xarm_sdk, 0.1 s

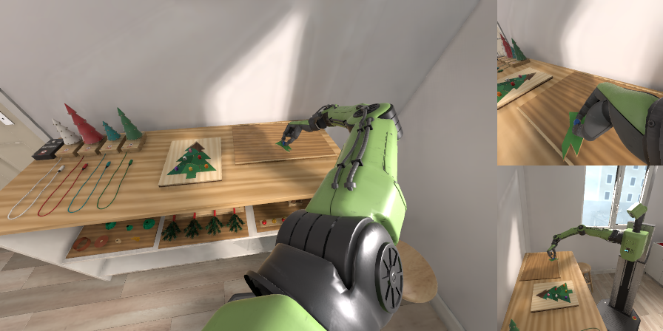R 386 -645 75, 19 56 -80, 93 -37 -4, 3, tips 15 33 124, 16 57 126, 6 46 63, -10 43 56. Base. Head -49 46. Camera 100 -61 558, 46 -52 -72, -75 -66 0
arm.set_servo_cartesian([386.5, -645.1, 74.8, -177.4, -36.4, 66.9])
arm.set_gripper_position(29)
arm.move_thumb(14.5, 33.2, 124.3)
arm.move_index(15.9, 57.4, 126.1)
arm.move_middle(6.4, 45.6, 62.8)
arm.move_ring(-10.0, 43.2, 55.8)
base.move(0.0, 0.0, 0.0)
head.move(-48.6, 45.8)

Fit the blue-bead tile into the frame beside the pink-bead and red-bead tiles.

arm.set_servo_cartesian([390.1, -644.1, 74.4, -177.2, -36.4, 66.8])
arm.set_gripper_position(0)
arm.move_thumb(15.9, 48.1, 119.4)
arm.move_index(18.4, 41.7, 120.2)
arm.move_middle(6.3, 45.0, 63.1)
arm.move_ring(-10.0, 43.3, 55.8)
base.move(15.5, 0.3, 3.0)
